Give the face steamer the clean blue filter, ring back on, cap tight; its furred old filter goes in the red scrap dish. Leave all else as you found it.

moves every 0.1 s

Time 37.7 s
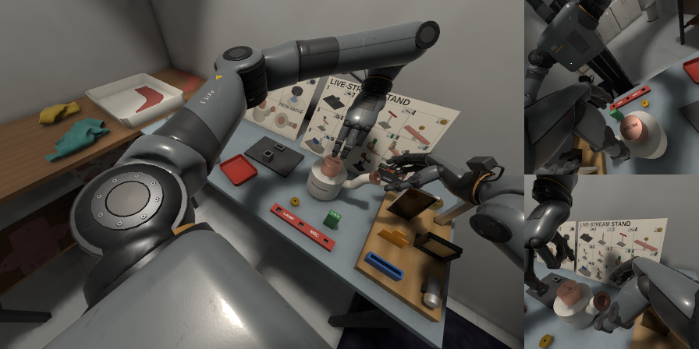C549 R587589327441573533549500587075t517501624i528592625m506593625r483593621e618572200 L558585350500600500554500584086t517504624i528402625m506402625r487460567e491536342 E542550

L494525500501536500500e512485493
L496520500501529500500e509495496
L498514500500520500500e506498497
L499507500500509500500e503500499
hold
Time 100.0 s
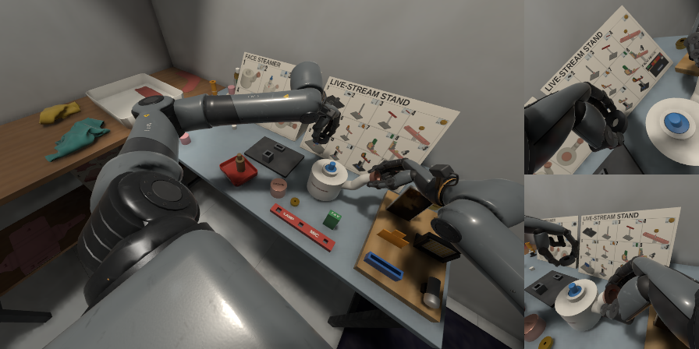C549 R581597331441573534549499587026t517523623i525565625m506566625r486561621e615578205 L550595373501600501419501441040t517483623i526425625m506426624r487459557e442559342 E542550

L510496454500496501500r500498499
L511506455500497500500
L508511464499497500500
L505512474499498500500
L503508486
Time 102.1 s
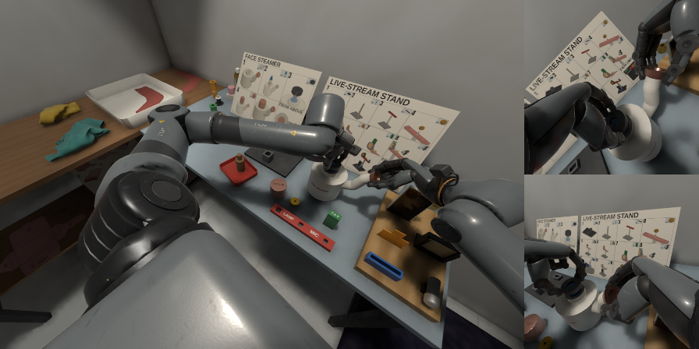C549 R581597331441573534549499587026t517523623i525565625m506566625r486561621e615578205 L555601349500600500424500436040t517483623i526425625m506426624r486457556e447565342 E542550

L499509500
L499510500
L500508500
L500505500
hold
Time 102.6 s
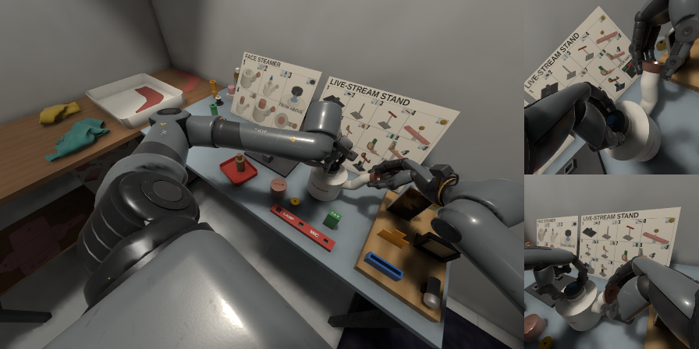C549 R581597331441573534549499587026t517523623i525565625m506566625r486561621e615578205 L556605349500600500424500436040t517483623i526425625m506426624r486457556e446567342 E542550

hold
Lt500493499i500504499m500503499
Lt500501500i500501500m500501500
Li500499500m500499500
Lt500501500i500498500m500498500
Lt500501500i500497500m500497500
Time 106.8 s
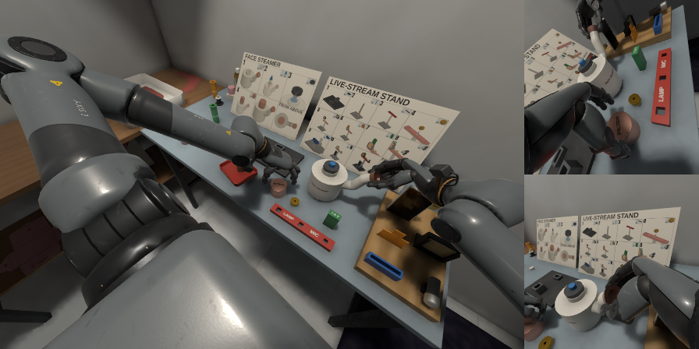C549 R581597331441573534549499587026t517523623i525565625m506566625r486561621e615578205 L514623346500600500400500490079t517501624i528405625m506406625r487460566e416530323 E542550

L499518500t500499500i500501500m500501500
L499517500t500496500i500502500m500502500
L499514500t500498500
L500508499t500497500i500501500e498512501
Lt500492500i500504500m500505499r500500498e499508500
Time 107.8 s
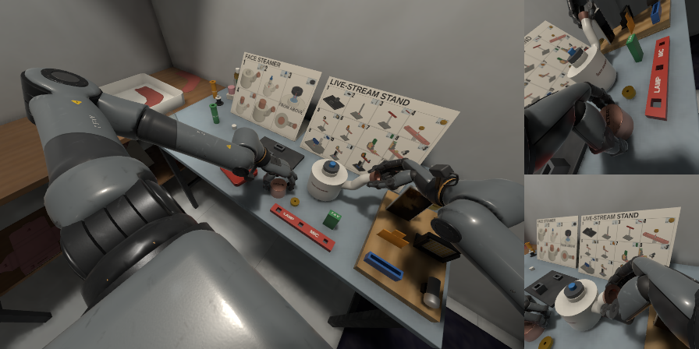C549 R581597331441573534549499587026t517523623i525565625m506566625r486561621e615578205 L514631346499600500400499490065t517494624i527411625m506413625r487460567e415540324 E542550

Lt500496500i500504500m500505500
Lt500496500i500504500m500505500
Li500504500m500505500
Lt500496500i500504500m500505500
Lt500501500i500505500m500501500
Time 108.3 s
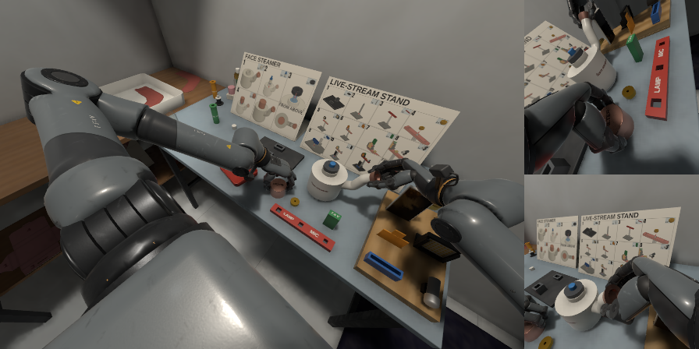C549 R581597331441573534549499587026t517523623i525565625m506566625r486561621e615578205 L514631346499600500400499490055t517490624i527418625m506419625r487460567e415540324 E542550

Lm500499500
Lt500495500i500502500m500503500
Lt501482498i500506499m500509498r500500498
Lt502470495i499511498m500514496r500500497
Lt502469494i499514498m500515496
Lt502468493i499516498m500516496r500500497e498504499
Lr500500497e494509497
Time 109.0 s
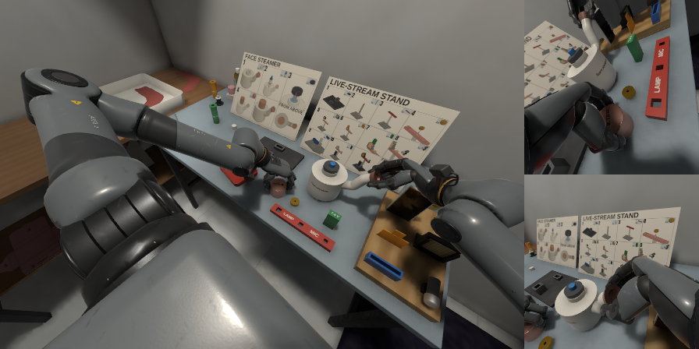C549 R581597331441573534549499587026t517523623i525565625m506566625r486561621e615579205 L514631346499600500400499490051t516488624i527419624m506421624r487460564e414540324 E542550

Le494516496
Lm500517496r500500497e490520494
Le490524493
Le490529491
Lt504469494r500499497e491536489
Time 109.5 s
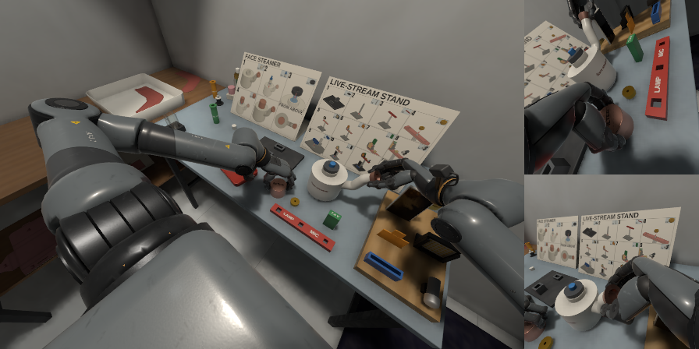C549 R581597331441573534549499587026t517523623i525565625m506566625r486561621e615578205 L514631346500600500400500490051t516487624i527419625m506421625r487460560e410552321 E542550

Le492539487
Le494541485
Le497541484
Lt503469493r500499499e501540484
Le504540483
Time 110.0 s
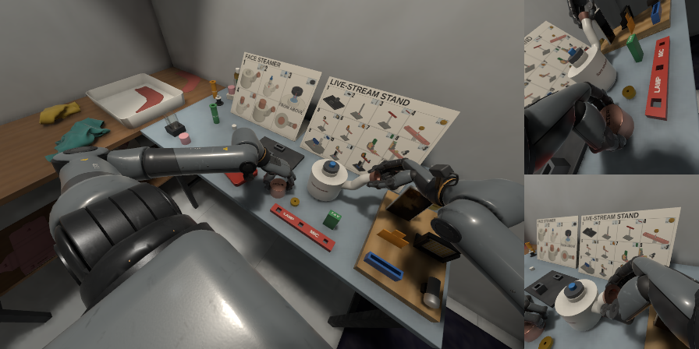C549 R581597331441573534549499587026t517523623i525565625m506566625r486561621e615578205 L514631346500600500400500490051t517488624i527419625m506421625r487458557e408574312 E542550

Le507541481
Le510539481
L500491500e508524489
L500478499e504506500
L504464499
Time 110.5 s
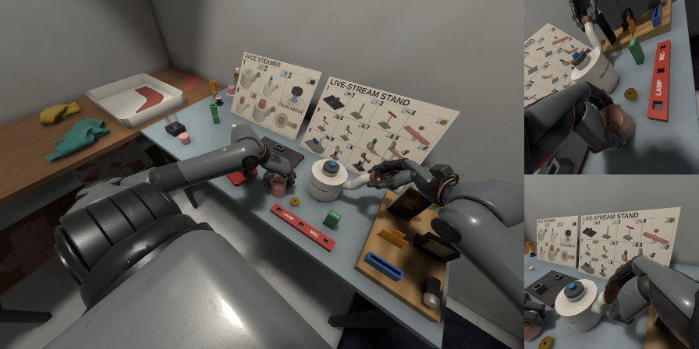C549 R581597331441573534549499587026t517523623i525565625m506566625r486561621e615579205 L514626346500600500400500490051t517488624i527419625m506421625r486458556e412589306 E542550

L509455500
L511459501500495500500
L511471501500488500500
L510479500500484500500
L509483500500482500500
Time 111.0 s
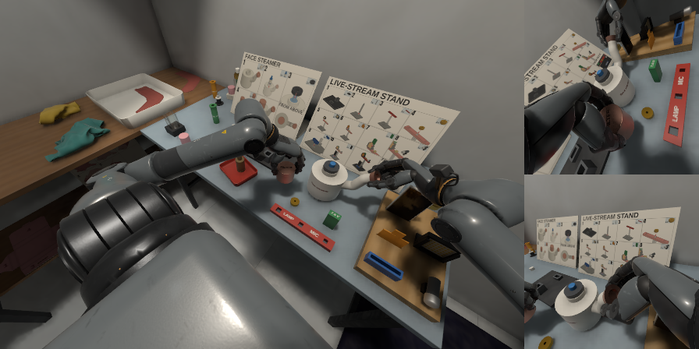C549 R581597331441573534549499587026t517523623i525565625m506566625r486561621e615578205 L519609346499600500402499478051t517488624i527419625m506421625r486458556e415586314 E542550

L510484500500481499500
L511486500500481499500e518511508
L512486500500481500500e534531505
L513486500500481500500e538529506
L514487500500482500500e531511513
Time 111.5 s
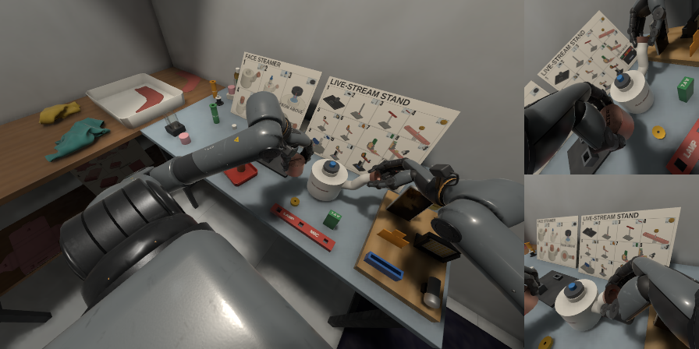C549 R581597331441573534549499587026t517523623i525565625m506566625r486561621e615578205 L526600347500600500419500442051t517488624i527419625m506421625r486458556e428595318 E542550

L514488501500482500500e526499517
L515488501500481500500
L515489501500481500500
L516490500500482500500
L516490500500482500500
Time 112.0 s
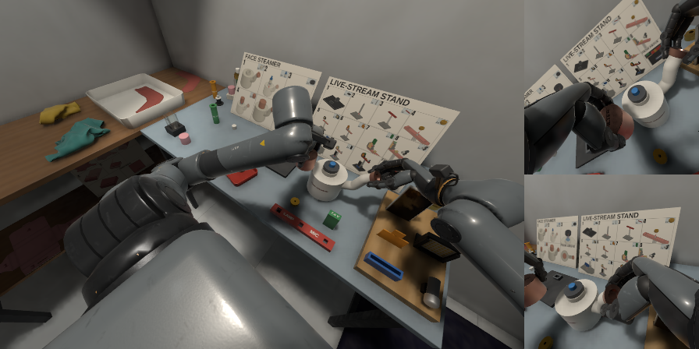C549 R581597331441573534549499587026t517523623i525565625m506566625r486561621e615579205 L534594348500600500444500417051t517488624i527419625m506421625r486458556e443593328 E542550

L516491500500482500500
L517492501500481500500
L518493500500481500500e526478520
L519494500500482500500e514453529
L517495502500482500500e511441529
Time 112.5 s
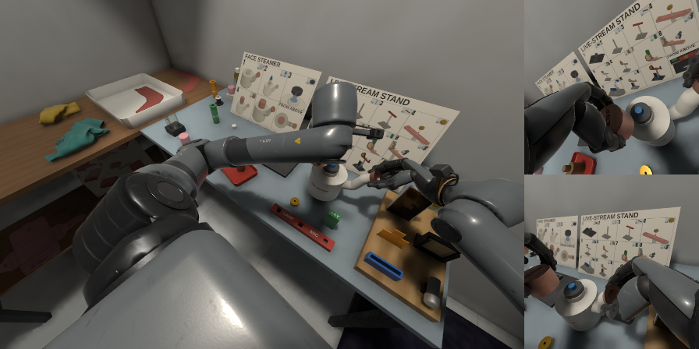C549 R581597331441573534549500587026t517523623i525565625m506566625r486561621e615578205 L543590348500600500473500404051t517488624i527419625m506421625r486458556e458582338 E542550

L517496502500481500500e515443523
L517498501500482499500e518449516
L517500501500483499500e520458510
L514502501500484499500e522468505
L512505500499485499500e522475502
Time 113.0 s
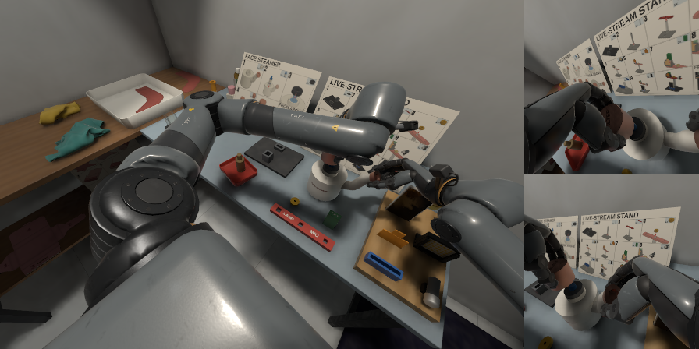C549 R581597331441573534549500587026t517523623i525565625m506566625r486561621e615579205 L553590349499600501510501401051t517488624i527419625m506421625r486458556e469557346 E542550

L508507500499487500500e516481501
Re501497500 L504508500500489500500e512488500
L502505500500493500500e508494499
hold
hold
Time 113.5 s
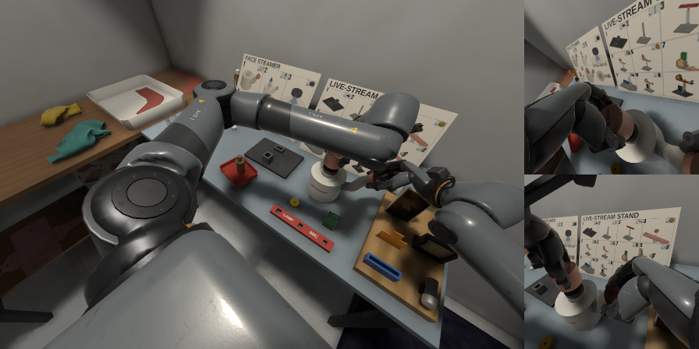C549 R581599331441573534549499587026t517523623i525565625m506566625r486561621e615579204 L556595349499600500527500404051t517488624i527419625m506421625r486458556e475553346 E542550

hold
L500503499
L500507499e500497500
L499509499e500494500
L499510499e499494501
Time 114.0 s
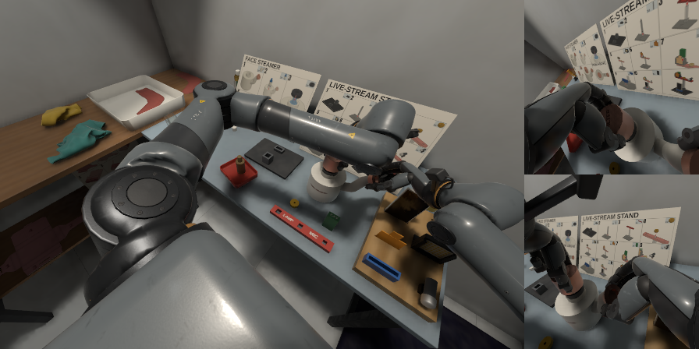C549 R581600331441573534549499587026t517523623i525565625m506566625r486561621e614579204 L555599349499600500527500404051t517488624i527419625m506421625r486458556e474553346 E542550

L500512499500500499500e499497500
L500510500e501499500
Rm499495498 L500506500e501498500
Ri499487495m499495498
Rt503519496i499485495m499495498
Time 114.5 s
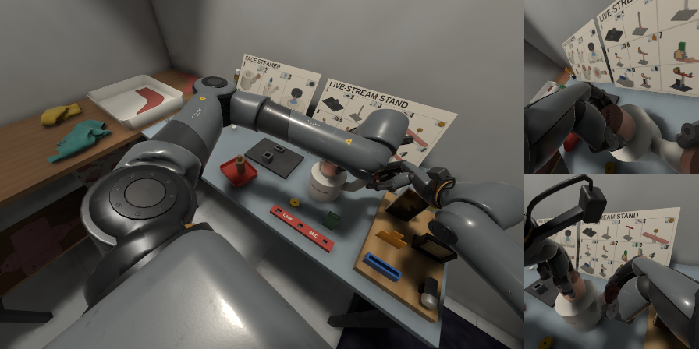C549 R581599331441573534549499587026t517523623i525565625m506566625r486561621e615579204 L556602349500600500527500404051t517488624i527419625m506421625r486458556e474551347 E542550

Rt503517496i499487495m499496498
Rm499496498
Rm499496499 L499500500e501497500
L499501499e501492501
L499503499e501491501
L499504500e501496501
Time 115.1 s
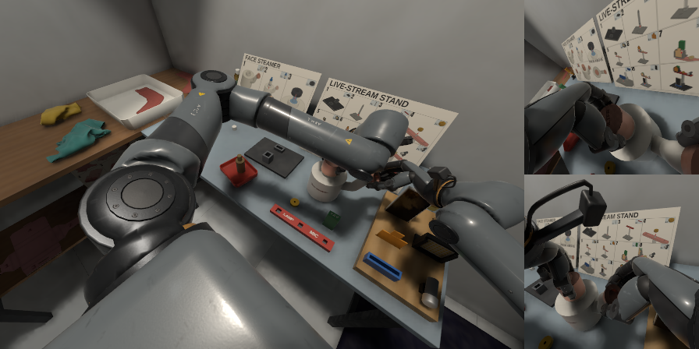C549 R580599331441573534549500587026t517523623i525565624m506566625r486561621e615579205 L555603349500600500527500404051t517488624i527419625m506421625r486458556e474548347 E542550

Rt503516497m499495498 L500505500e501496501
Rm499495498 L500506500e501496500
Rm499495498 Le500496501
Rm499496498
Ri499487496m499496498 L499502500
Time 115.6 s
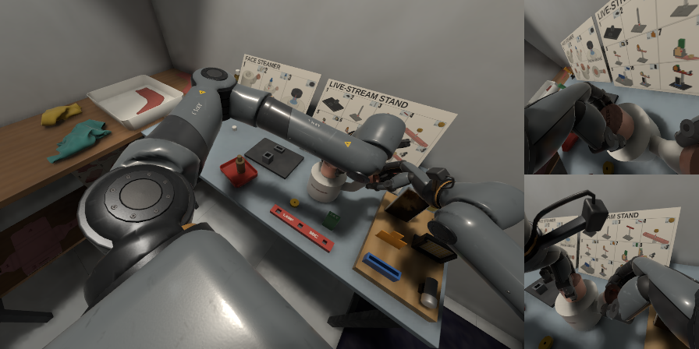C549 R581599331441573534549500587026t517523623i525565624m506566624r486561621e615579205 L556605349500600500527500404051t517488624i527420625m506421625r486458556e475547347 E542550

Rm499496498
Rt503517496m499495498 L499502500500503500500
L499502500500522500500
L499502500501542501500
L498502500501550501500e455489499
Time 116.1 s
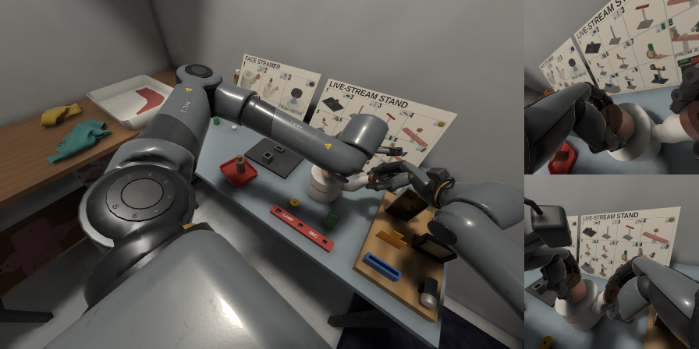C549 R581599331441573534549500587026t517523623i525565624m506566624r486561621e615579205 L556605349499600500486500401051t517488624i527419625m506421625r486458556e467545347 E542550

L498502500500552500500
L499502500500553500500
L499502499500553500500
L499502499500552500500e471487491
L499502499500550500500
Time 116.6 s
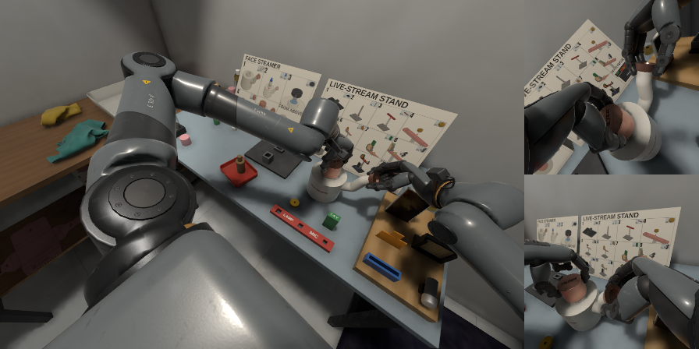C549 R581599331441573534549499587026t516523623i525565624m506566624r486561621e615579204 L556605349499600501410499457051t517487624i527419625m506421625r486458556e446539343 E542550

L498502500499544500500e494483495
L498502500499539500500
L498502500500537501500
L498502500500537501500
L498502500500538501500
